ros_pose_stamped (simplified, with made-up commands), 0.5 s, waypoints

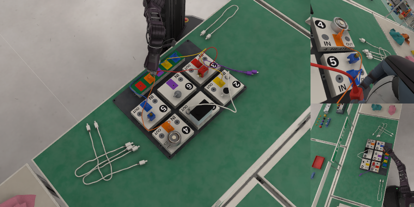R 168 -735 172, -4 1 -100, 23 -97 -1, 5, tips 12 26 104, 13 49 105, 6 38 53, -9 36 47, -18 35 43. Base. Camera 597 -1418 1486, -24 37 -90, 89 45 -5
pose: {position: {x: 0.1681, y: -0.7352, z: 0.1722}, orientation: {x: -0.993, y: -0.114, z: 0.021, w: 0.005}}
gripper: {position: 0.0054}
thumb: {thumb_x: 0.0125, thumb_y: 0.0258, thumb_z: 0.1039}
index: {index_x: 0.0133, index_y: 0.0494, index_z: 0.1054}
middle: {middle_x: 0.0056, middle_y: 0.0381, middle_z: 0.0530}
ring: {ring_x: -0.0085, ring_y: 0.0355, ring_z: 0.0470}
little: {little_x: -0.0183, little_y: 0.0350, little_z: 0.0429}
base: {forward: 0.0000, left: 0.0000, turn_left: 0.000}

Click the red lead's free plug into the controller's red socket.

pose: {position: {x: 0.1689, y: -0.7340, z: 0.1731}, orientation: {x: -0.993, y: -0.114, z: 0.022, w: 0.004}}
gripper: {position: 0.0000}
thumb: {thumb_x: 0.0137, thumb_y: 0.0376, thumb_z: 0.1002}
index: {index_x: 0.0153, index_y: 0.0374, index_z: 0.1012}
middle: {middle_x: 0.0056, middle_y: 0.0381, middle_z: 0.0529}
ring: {ring_x: -0.0087, ring_y: 0.0353, ring_z: 0.0472}
little: {little_x: -0.0175, little_y: 0.0340, little_z: 0.0438}
base: {forward: -0.0083, left: -0.0222, turn_left: 0.000}
